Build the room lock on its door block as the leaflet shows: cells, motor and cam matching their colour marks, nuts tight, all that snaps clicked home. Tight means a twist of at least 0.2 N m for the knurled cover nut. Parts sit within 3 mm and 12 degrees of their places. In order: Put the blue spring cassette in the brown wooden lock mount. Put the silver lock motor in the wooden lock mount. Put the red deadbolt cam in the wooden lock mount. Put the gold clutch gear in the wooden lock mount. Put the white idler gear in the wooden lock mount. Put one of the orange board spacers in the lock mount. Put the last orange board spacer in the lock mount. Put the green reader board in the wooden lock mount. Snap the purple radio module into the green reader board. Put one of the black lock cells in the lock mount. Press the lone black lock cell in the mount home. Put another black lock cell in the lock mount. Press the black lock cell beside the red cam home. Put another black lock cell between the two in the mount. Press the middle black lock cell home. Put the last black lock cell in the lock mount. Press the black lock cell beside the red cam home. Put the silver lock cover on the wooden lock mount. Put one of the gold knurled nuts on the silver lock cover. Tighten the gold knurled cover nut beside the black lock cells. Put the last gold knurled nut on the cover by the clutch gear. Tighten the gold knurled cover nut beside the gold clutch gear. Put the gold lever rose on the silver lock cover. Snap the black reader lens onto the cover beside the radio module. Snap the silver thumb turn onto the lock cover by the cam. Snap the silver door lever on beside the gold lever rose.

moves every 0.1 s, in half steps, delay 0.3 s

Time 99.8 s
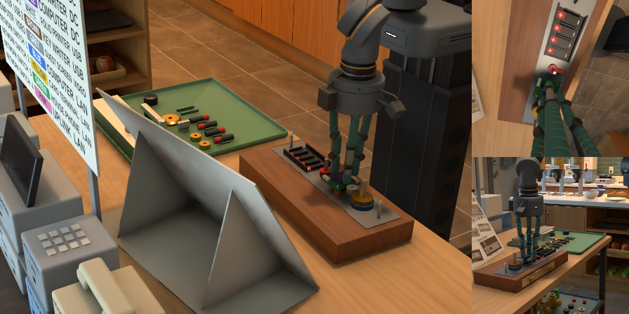C530 R556667534499600499505501600028e571550571

R500516500
R500508500
R502502501
R501494503
R499492502
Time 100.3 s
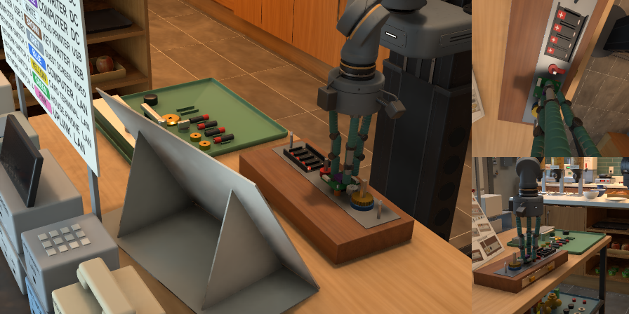C530 R556667534499600499505501600028e571550571

R500494500
hold
hold
hold
R500506500
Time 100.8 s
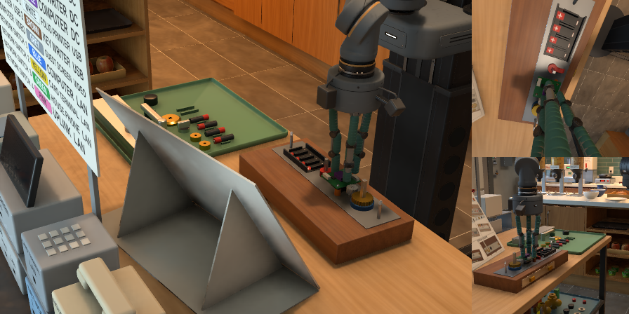C530 R556666534500600500505500600028e571549572

R500510500
hold
hold
R500502500
R500502500500500500510
R500502500500500500505
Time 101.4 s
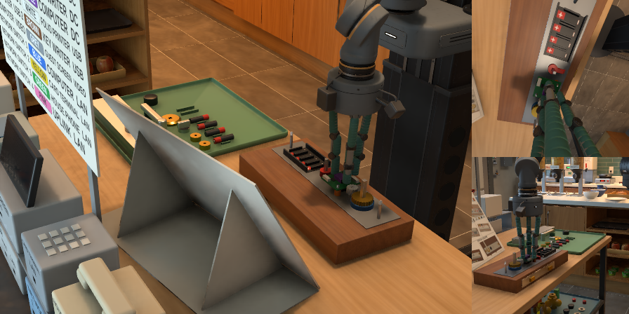C530 R556667534500600500505500600028e571550571

hold
hold
R500498500
R499484502
R495468504
